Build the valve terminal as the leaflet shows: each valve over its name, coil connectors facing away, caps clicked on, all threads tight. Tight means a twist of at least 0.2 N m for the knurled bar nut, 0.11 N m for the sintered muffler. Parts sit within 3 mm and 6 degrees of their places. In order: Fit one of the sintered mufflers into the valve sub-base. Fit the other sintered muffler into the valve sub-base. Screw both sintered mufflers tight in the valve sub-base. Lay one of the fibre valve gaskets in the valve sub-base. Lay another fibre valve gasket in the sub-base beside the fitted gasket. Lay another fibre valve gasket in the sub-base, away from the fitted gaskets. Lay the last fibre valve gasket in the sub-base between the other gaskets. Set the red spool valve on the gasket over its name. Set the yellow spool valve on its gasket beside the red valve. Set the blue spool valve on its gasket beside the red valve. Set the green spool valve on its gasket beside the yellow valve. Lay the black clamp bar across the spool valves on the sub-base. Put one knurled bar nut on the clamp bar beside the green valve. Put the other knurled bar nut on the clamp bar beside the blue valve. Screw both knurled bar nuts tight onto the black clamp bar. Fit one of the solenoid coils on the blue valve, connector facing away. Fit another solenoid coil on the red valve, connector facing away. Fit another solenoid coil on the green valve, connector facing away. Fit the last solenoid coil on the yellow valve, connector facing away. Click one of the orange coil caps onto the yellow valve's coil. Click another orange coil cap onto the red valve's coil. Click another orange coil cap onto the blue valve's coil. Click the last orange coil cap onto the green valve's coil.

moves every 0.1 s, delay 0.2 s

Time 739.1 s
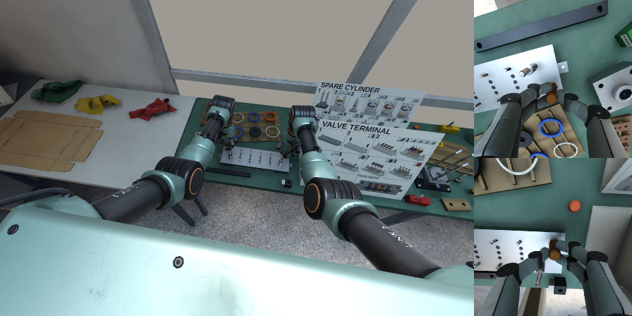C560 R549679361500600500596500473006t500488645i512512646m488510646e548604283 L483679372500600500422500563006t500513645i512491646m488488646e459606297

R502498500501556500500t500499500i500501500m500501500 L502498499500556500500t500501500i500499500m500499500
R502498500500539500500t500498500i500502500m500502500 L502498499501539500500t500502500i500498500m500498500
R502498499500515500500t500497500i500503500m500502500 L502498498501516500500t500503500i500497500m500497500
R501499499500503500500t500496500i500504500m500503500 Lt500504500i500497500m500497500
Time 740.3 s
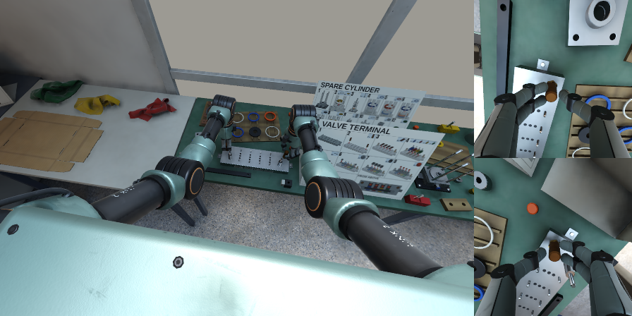C560 R550679361499600500542500409021t500481645i512518647m488519646e548604283 L483679372500600500498500600017t500518645i512484646m488483646e460605297

hold
R500499498500492500500 L500499498500491500500
R499499498500470500500 L499499498500469500500
R499498498500451500500 L499499498500451500500
R499498498500445500500 L499498498500445500500
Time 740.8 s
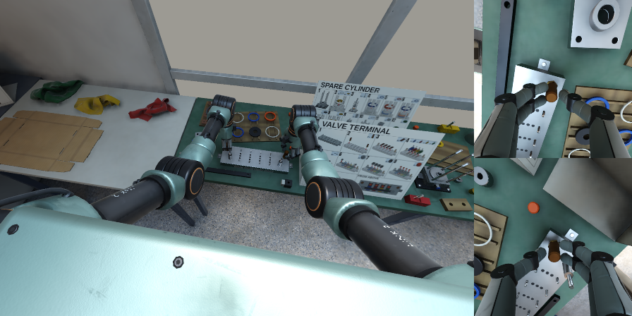C560 R550679361499600500558500419021t500481645i512518647m488519647e548604283 L483679372500600500478500598017t500518645i512485646m488483646e460606297

R499498498501443500500 L499498498500442500500i500498501
R499499497501443500500 L499499498500442500500t500501500i500497501m500499500
R500499497500443500500 L499499498500443500500
R500499498500444500500 L499498498501444500500t500502500i500498500
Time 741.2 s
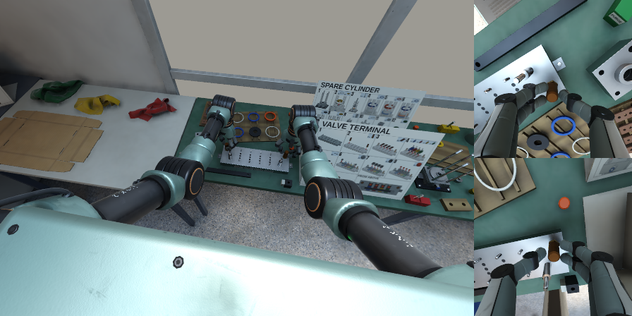C560 R549679361500600500599500489021t500481645i512518647m488519647e548605282 L483679372500600500413500549017t500518645i512484646m488483646e459606297

R501499498500443500500 L499498498501443500500
R501499497500443500500 L500499497500443499500
R501498497500443500500 L501499497500442499500
R500498498500442500500 L500499497500442500500
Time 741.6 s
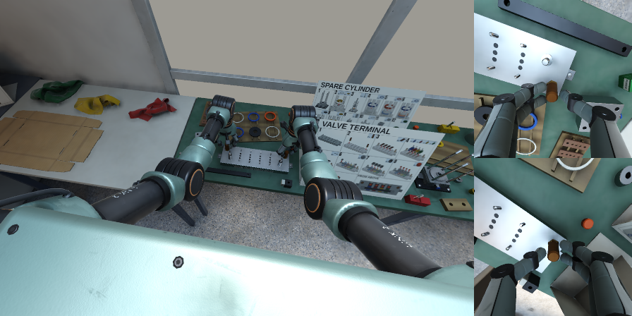C560 R549679361500600500575500566021t500481645i512518647m488519647e548605282 L483678372500600500405500468021t500520645i512482646m488482646e459606296

R501499498500443500500 L500499498500444500500
R501499498500443500500 L501499498500442500500
R501499499500444500500 L501498498500443500500
R500499499500442500500 L501498498500442500500
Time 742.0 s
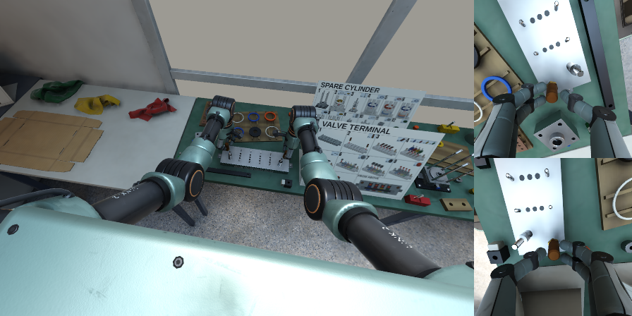C560 R550679360500600500501500600021t500481645i512518647m488519647e548605282 L483679371500600500462500408021t500520645i512482646m488482646e459606296

R501498499500443501500 L501499499500443500500
R501498499500443501500 L501499499500442500500
R501499499500443500500 L501499499500443500500
R500499499501444500500t500504500i500495500m500495500 L500499499500444500500
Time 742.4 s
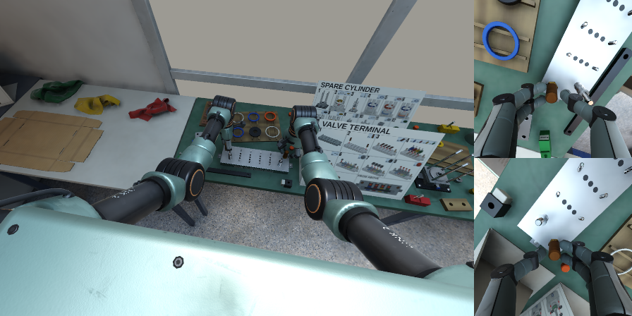C560 R550679361499600500425500566021t500481645i512518647m488519647e548605282 L483679371500600500545500411021t500520645i512482646m488482646e460606296

R500498500501442500500 L500498500501442500500
R500499500500444500500t500504500i500495500m500494500 L500498500501443500500t500496500i500504500m500505500
R500499499500442499500t500504500i500499500m500494500 L500498499500442500500
R500498499500456500500t500504500m500494500 L500499499500442500500t500496500i500505500m500505500
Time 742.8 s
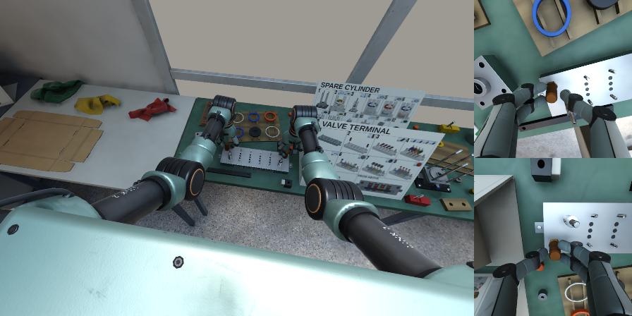C560 R550679361500600500401500489013t500485645i512515647m488514647e548604283 L484679372500600500596500473019t500519645i512482646m488483647e460606296

R500499498500500500500t500505500m500500499 L499499500500444500500t500496500i500505500m500505500
R501499497500538500500t500506498i500493498m500495498 L500499499500453500500t500496500i500505500m500502500
R501499497500555500500t500513493i500486494m500488494 L500498498500494500500t500501500i500500499
R500499497500557500500t500515492i500485494m500485494 L501499497500535500500t500492496i500505497m500509496
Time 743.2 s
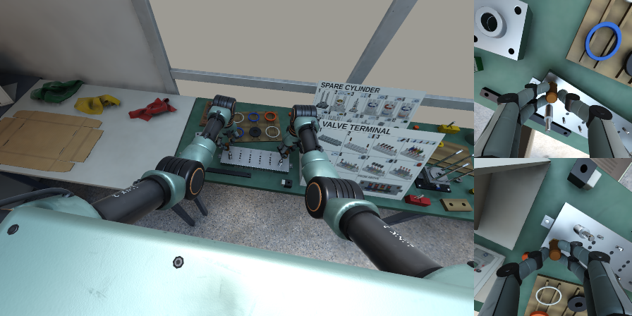C560 R550679361500600500402500479010t500487646i512515647m488513647e548605282 L483679372500600500587500550011t500515645i512488647m488486647e460605297

R500498497500556500500t500517491i500485493m500485493 L501499497500553500500t500485493i500511495m500514494
R499498497500557500500t500519490i500483493m500484493 L500498498501557500500t500483492i500514495m500514494
R499498498500558500500t500517491i500485494m500486494 L500498498501558500500i500514495
R499498498500558500500t500518491i500484494 L500498498500558500500
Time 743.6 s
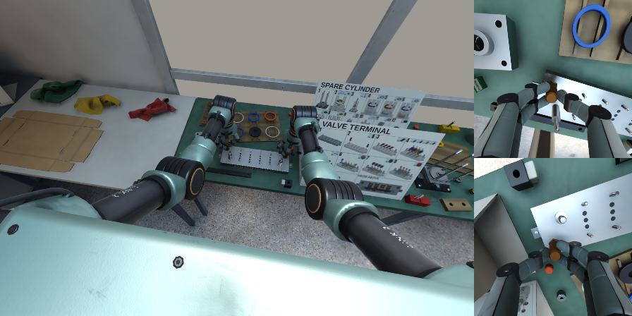C560 R550679360500600500419500559007t500488645i512513646m488510646e548605282 L484679371500600500599500488008t500513644i512488646m488489646e460606296

R499498498500557500500t500516492i500486495m500488495 L500498498500558500500t500483492i500514494m500514494
R499498499500557500500t500514493i500488495m500489496 L500498498500558500500t500481491i500516493m500516493
R499498499500556500500 L500498499500557500500t500480490i500517493
R499498499501558500500t500515493i500487495 L500498499500558500500
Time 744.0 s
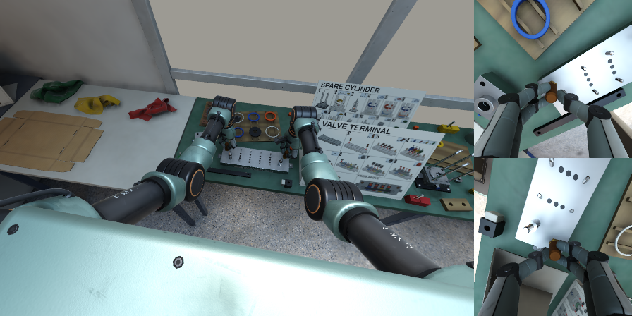C560 R550679360500600500490500600007t500488645i512513646m488510646e548605282 L483679371500600500557500418007t500513644i512488646m488489646e460606296

R499498500500556499500i500488496m500490496 L500498499500556500500
R499498500500557500500 L500498499500558500500
R500498500500557500500t500518491i500486494m500487494 L500498499499558500500
R500498501501558500500t500521489i500484493m500486493 L500498499499558500500
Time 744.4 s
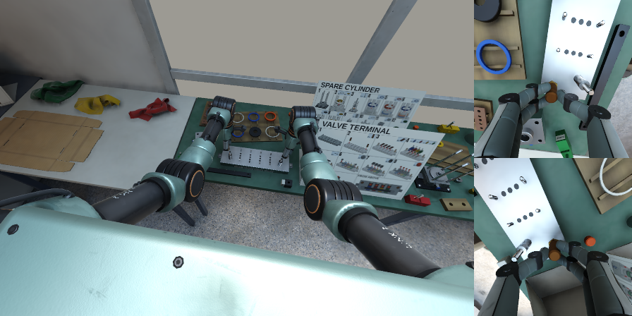C560 R550679360500600500568500574007t500487645i512513646m488510646e548605282 L483679371500600500475500403007t500513644i512489646m488489646e460607296

R500498501500556500500t500522488i500483492m500485493 L500498499500556500500
R501498501500556500500 L500498499500556500500
R501498501501556500500 L500498499500556500500
R502498501501558499500i500484493 L501498499500558500500
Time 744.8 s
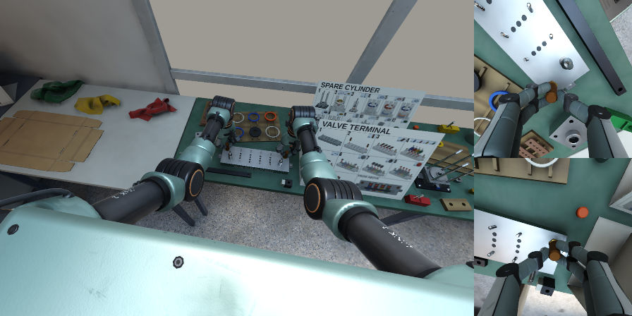C560 R549679361500600499600500499006t500488645i512512646m488509646e548604283 L483679372500600500411500454007t500513644i512489646m488489646e459606296

R502498501500558500500t500514493i500489496m500490496 L501498499500558500500
R503498500500558500500t500503499i500497499m500498499 L501498499500559500500
R503498500500552500500t500499500i500501500m500501500 L501498499500558501500
R503498499501531500500t500498500i500502500m500502500 L501498499500557501500
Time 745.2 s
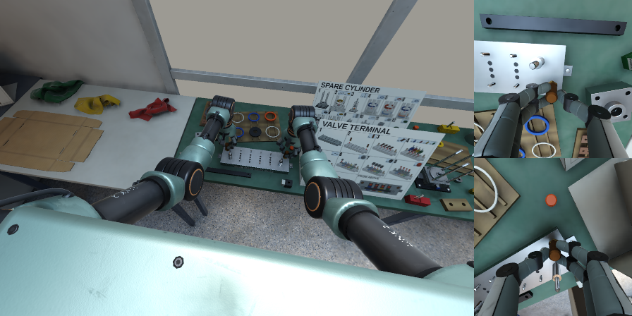C560 R549679361500600500565500424007t500487645i512513646m488510646e548604283 L483679372500600500407500537007t500513644i512489646m488489646e459606296

R502498499501511500500t500497500i500503500m500503500 L501498499500557500500t500485493i500513495m500512495
Rt500496500i500504500m500503500 L501498499500558500500t500495498i500504499m500504499
L501498499500556500500t500501500i500499500m500499500
Rt500499500i500501500m500502499 L501498499500535500500t500502500i500498500m500498500
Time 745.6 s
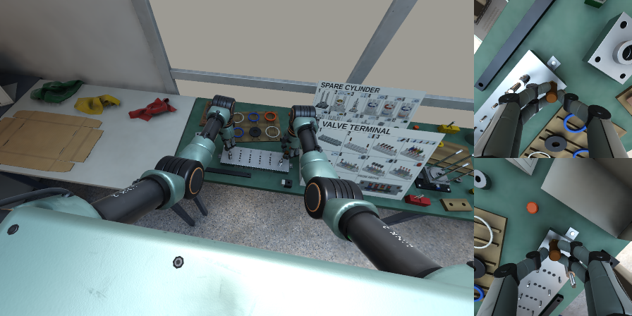C560 R549679362499600500541501409015t500484645i512516647m488514647e548604283 L483679372500600500467500594008t500513645i512488646m488489646e460605297

L500498499500515500500t500503500i500497500m500497500
Lt500503500i500497500m500497500
R500499498 L500499498i500498499m500497499
Rm500499500 Lt500500499
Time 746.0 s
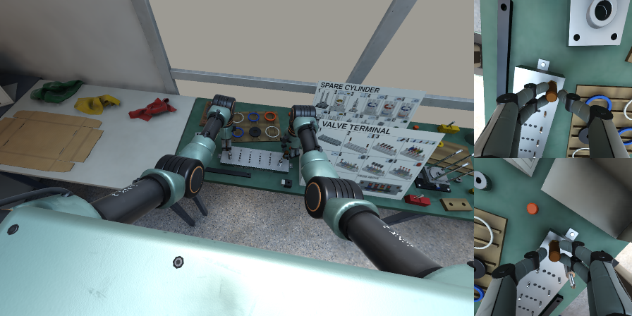C560 R549679362500600500542501409017t500482645i512518647m488516646e548604283 L483679372500600500498500600014t500517645i512484647m488486647e459605297

R500499498 Lt500499500m500499500
Rt500499500m500502501 Lt500501500i500498500m500498500
L500498498t500502501m500497501
hold
Rt500499500i500501500
Rm500501500 Lt500501500
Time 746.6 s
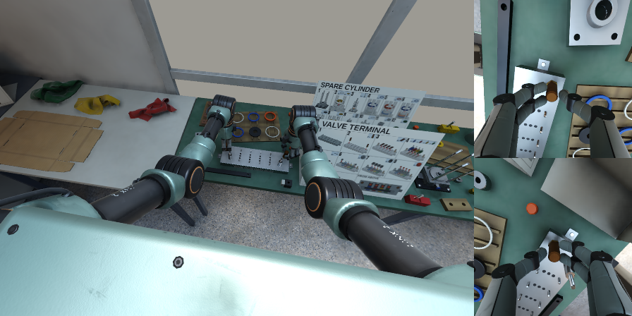C560 R550679361500600500542501409019t500482645i512518647m488517647e548604283 L483679372500600500498500600019t500518645i512482646m488483646e460605297

hold
R500499498500490500500 L499499498501489500500
R499499498500468500500 L499499498501467500500
R499498498500450500500 L499499498500450500500
R499498498500443500500 L499498499500443500500
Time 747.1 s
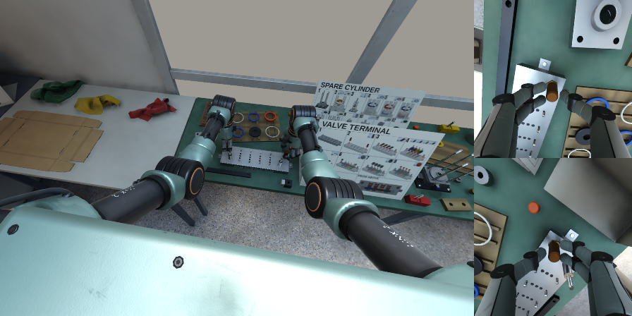C560 R550679361500600500559500419020t500481645i512518647m488518647e548604283 L483679372500600500477500597020t500519645i512482646m488482647e459606296

R499499498500444500500 L499498499500443500500
R499499497500443500500 L499498498500443500500
R500498497501443500500 L499499497500443500500
R500498497501443500500 L499499497500443500500
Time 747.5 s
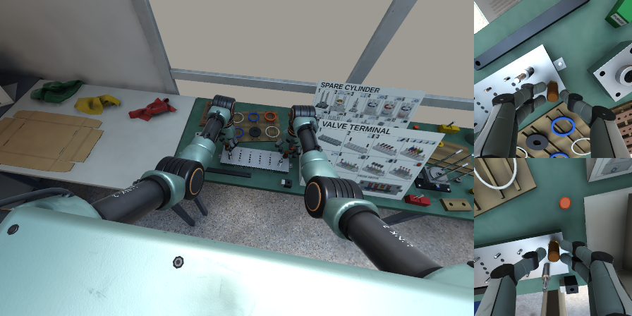C560 R549679361500600500600500491020t500481645i512518647m488518647e548604283 L483679372500600500412500547020t500519645i512482646m488482647e459606296

R500499497500443500500 L500498497500442500500
R500499498500443500500 L500498498500443500500
R501499498500442500500 L500499498500442500500
R501499498500443500500 L500499498500443500500
